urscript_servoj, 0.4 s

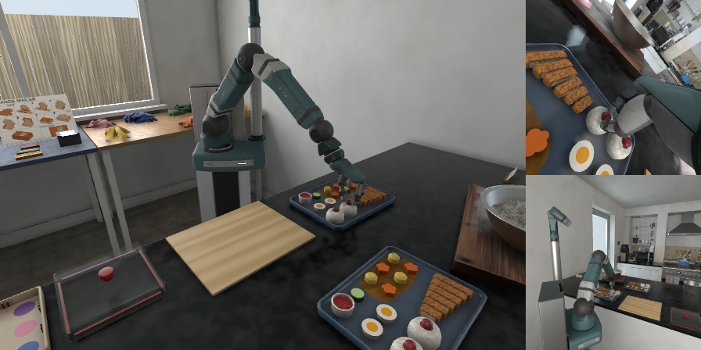R joints -46 33 98 12 -3, 485 452 54, 2 -2 -100, 67 74 0, 11, tips 15 28 124, 15 64 126, 6 44 68. Torso joints 640. Base. Camera 1297 139 523, -91 4 -42, 5 100 -1
servoj([-0.7944, 0.5718, 1.7176, 0.2041, -0.0485])
rq_move(226)
set_thumb([0.015, 0.028, 0.124])
set_index([0.015, 0.064, 0.126])
set_middle([0.006, 0.044, 0.068])
set_torso([0.640])
set_base([0.000, 0.000, 0.0000])

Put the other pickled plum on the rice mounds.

servoj([-0.7964, 0.5393, 1.6909, 0.2731, -0.0627])
set_thumb([0.015, 0.029, 0.124])
set_index([0.015, 0.065, 0.126])
set_middle([0.006, 0.044, 0.069])
set_base([0.000, 0.000, 0.0006])
